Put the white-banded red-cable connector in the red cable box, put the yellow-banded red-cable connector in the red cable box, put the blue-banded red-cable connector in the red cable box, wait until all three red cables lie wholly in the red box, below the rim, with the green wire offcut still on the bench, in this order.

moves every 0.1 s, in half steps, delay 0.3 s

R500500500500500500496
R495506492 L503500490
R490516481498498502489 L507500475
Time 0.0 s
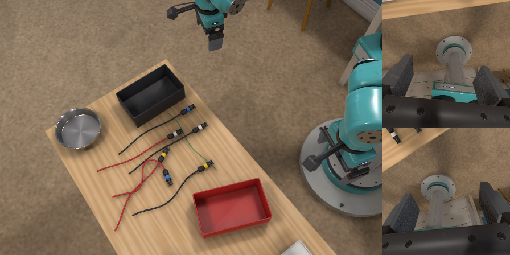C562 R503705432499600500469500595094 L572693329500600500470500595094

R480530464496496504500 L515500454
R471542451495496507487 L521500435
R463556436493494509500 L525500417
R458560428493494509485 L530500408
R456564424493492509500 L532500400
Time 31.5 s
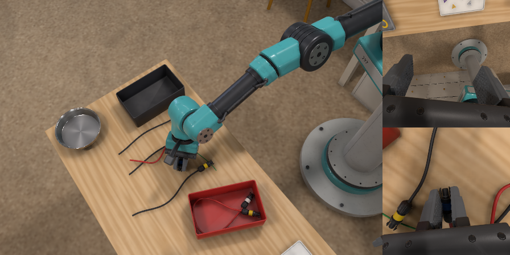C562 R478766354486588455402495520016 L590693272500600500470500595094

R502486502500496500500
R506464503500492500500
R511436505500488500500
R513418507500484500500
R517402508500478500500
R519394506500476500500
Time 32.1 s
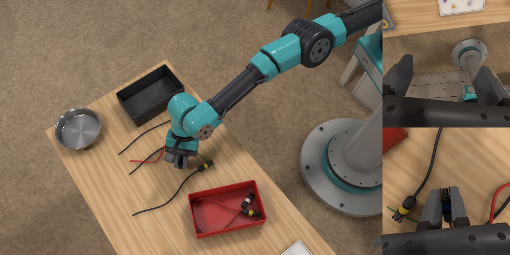C562 R479761354488588454401495516016 L590693272500600500470500595094

R521390506502472500500
R525394503502470500500
R540406496500470500500
R561418485500470502500
R581448471502470502500
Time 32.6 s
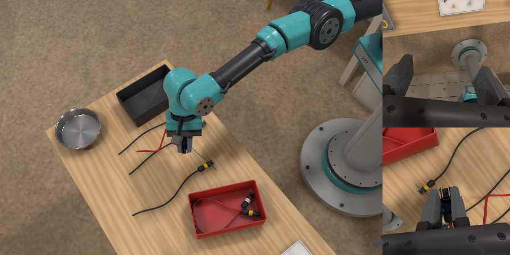C562 R484733356497588453400494494016 L590693272500600500470500595094

R594482462502470500500
R602500457502470500500
R602504459502472502500
R602510457502472502500
R600510457500470502500
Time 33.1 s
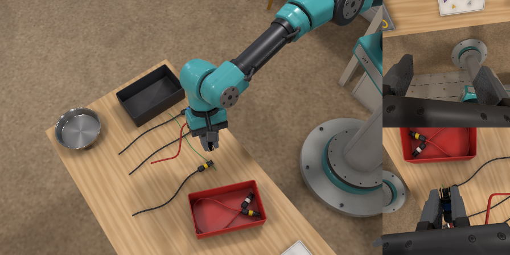C562 R504719350510589455406493466016 L590693272500600500470500595094

R594508460500472500500
R581506467502476500500
R560506476502482500500
R539504484500488500500
R517500492
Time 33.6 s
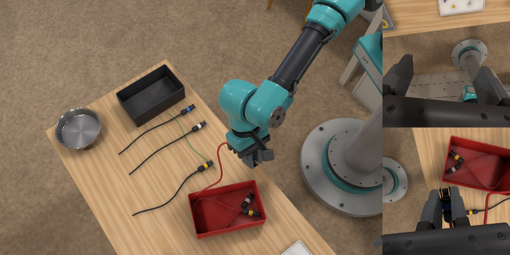C562 R531721339519590460418492443016 L590693272500600500470500595094

R506500497
R500500500
hold
hold
hold
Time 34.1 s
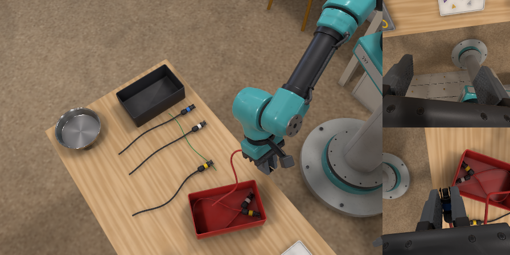C562 R538722336522590462423492437016 L590693272500600500470500595094

R497512494
R495528487500502502500
R489546477500504502500
R485556469500504502500
R480560462502504504500
R477554454500504504500
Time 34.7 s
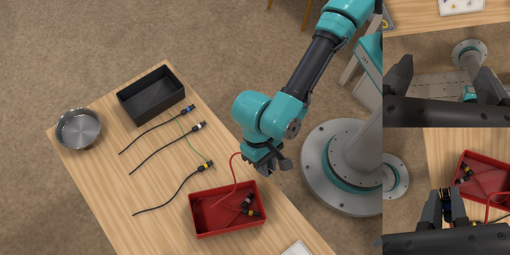C562 R538725334522590462422492437016 L590693272500600500470500595094

R474546448500504504500
R470538447501502506500
R470530449501498506500
R475530458502496504500
R485536475500496504500
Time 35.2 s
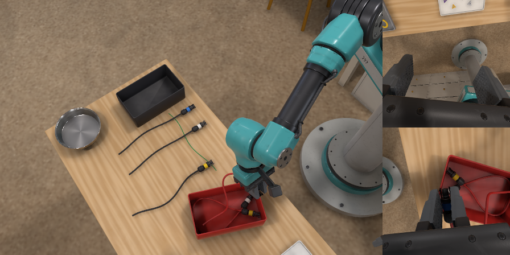C562 R532739323518591462421491440016 L590693272500600500470500595094

R493544493500496502500
R494546503500496500500
R498548502
R498540502498498500500
R498530502
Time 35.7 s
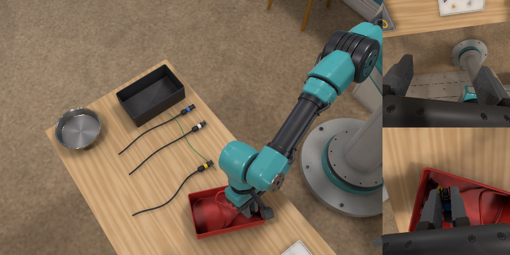C562 R527749314516592464423489438016 L590693272500600500470500595094

R498518502500498500500
hold
hold
hold
hold
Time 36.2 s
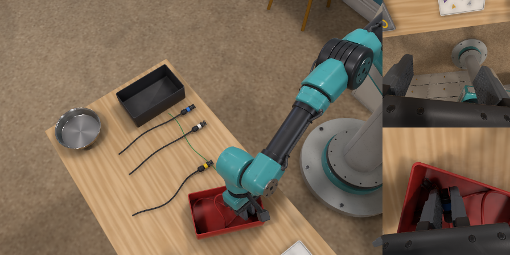C562 R526759315517592464424489436016 L590693272500600500470500595094

R500500498500500500514
hold
R500500500
hold
R500496500
R500484500
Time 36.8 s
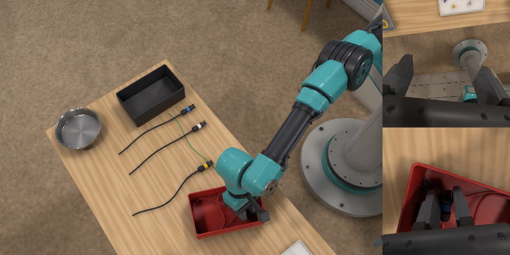C562 R526759315517592464424489436028 L590693272500600500470500595094

R500464500
R500440500
R500420500500500500506
R500404500
R504400502500500500509
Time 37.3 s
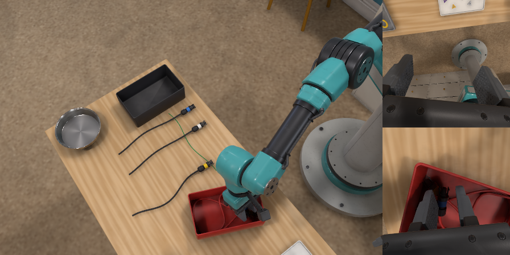C562 R526755315517592464424489436030 L590693272500600500470500595094

R523420506
R544444513
R558460518502500500508
R573470524
R590480529500500500508
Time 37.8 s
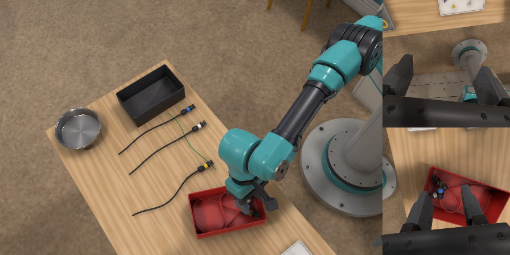C562 R528731316517592463424488436045 L590693272500600500470500595094

R596484532
R598486532500498500506
R592486530
R583488527502500498503
R558492520
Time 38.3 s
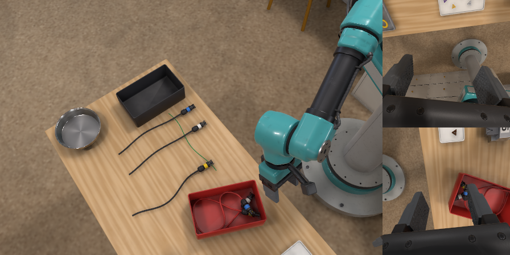C562 R549724322516592463424488436061 L590693272500600500470500595094

R539494512
R519498506
hold
hold
hold
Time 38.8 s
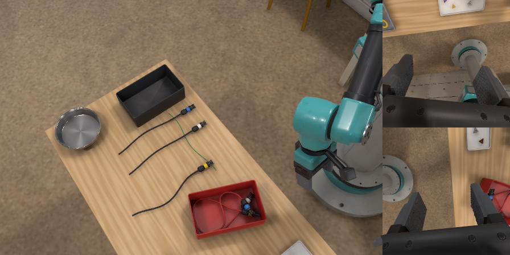C562 R568721329517592464424488436070 L590693272500600500470500595094

hold
hold
hold
hold
hold
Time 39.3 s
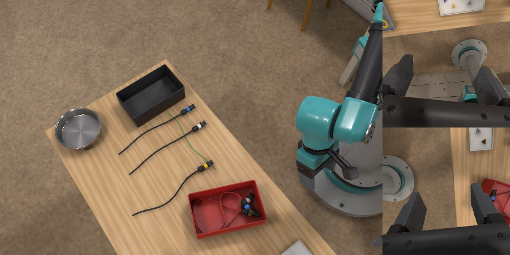C562 R569721329517592464424489436070 L590693272500600500470500595094

hold
hold
hold
hold
hold
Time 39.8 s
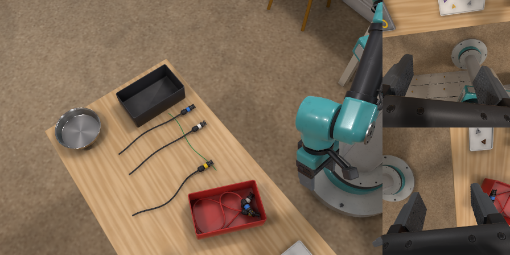C562 R569721329517592464424489436070 L590693272500600500470500595094

hold
hold
hold
hold
hold
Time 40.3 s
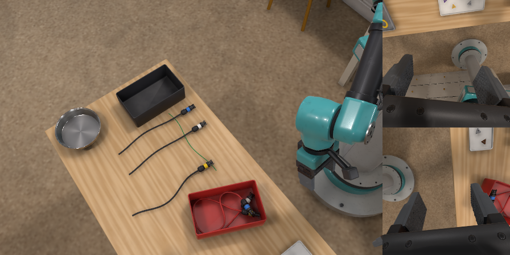C562 R569721329517592464424489436070 L590693272500600500470500595094

done
